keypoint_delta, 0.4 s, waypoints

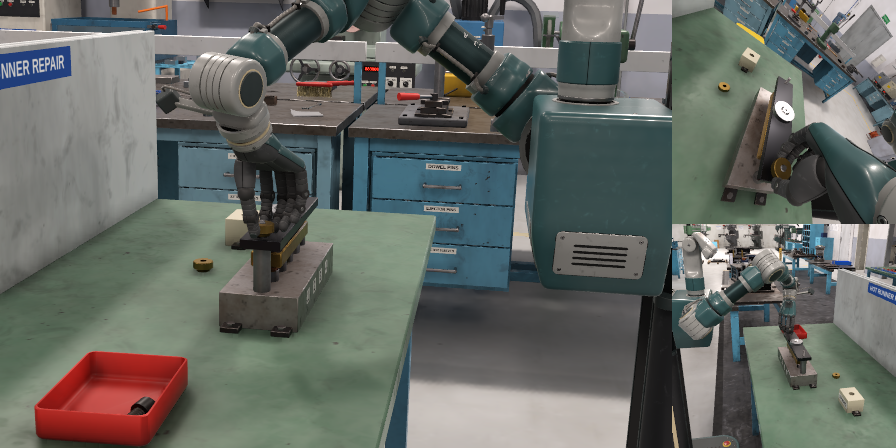R -93 307 1226, 1 100 -1, 43 1 90, 23, tips 13 27 124, 22 65 126, 4 65 125, -12 59 121, -28 61 110. Base. Camera 450, 1 24 97, 100 -2 0

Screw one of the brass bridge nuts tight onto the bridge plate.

R499500503489500498507501498t500497500i500502500m499502500r500503500l500503500 B500500500
